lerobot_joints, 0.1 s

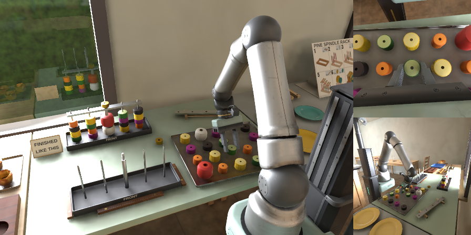R joints 101 34 1 113 -7 63 -6, -48 -353 42, 0 50 -86, 100 0 0, 38. Torso joints 470. Base. Camera 467 358 718, -31 -79 -53, -93 36 1
{"j1.pos": 101.5, "j2.pos": 33.9, "j3.pos": 1.0, "j4.pos": 112.7, "j5.pos": -6.6, "j6.pos": 63.3, "j7.pos": -6.0, "grip.pos": 35, "t1.pos": 469.9, "forward.pos": 0.0, "left.pos": 0.0, "turn_left.pos": 0.0}

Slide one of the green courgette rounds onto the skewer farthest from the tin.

{"j1.pos": 99.6, "j2.pos": 29.1, "j3.pos": 1.4, "j4.pos": 112.9, "j5.pos": -5.3, "j6.pos": 68.1, "j7.pos": -5.0, "grip.pos": 33, "t1.pos": 469.9, "forward.pos": 0.0, "left.pos": 0.0, "turn_left.pos": 0.0}
